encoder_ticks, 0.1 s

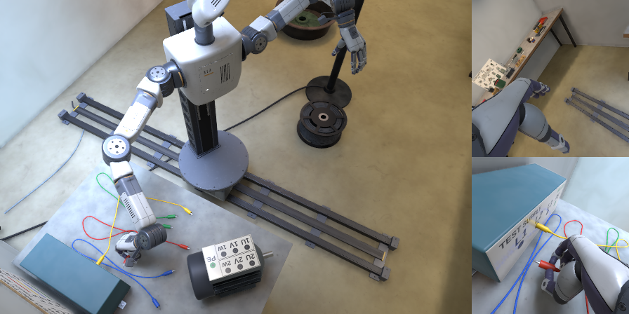R joints 88 57 -109 56 -112 96 -25, 530 -649 44, 17 -26 -95, -85 -53 0, 2, tips 18 34 106, 18 57 108, 6 45 62, -10 43 56, -22 42 51. L joints 13 109 20 111 105 -79 27, 429 401 388, 0 0 -100, -100 0 0, 96, tips 15 12 123, 21 -106 124, 4 -106 125, -13 -107 122, -28 -104 102. Torso joints 631. Base. Camera 1029 -493 1289, -44 29 -85, 55 83 -1
3047,2691,813,2680,770,3145,1763,2,18,34,106,18,57,108,6,45,62,-10,43,56,-22,42,51,2196,3291,2280,3315,3241,1145,2359,96,15,12,123,21,-106,124,4,-106,125,-13,-107,122,-28,-104,102,631,0,0,2048

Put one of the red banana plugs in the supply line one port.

3033,2658,821,2576,791,3151,1748,0,18,42,102,20,50,104,6,45,62,-11,43,55,-21,41,51,2196,3291,2280,3315,3240,1145,2359,96,15,12,123,21,-106,124,4,-106,125,-13,-107,122,-28,-104,102,631,0,0,2048
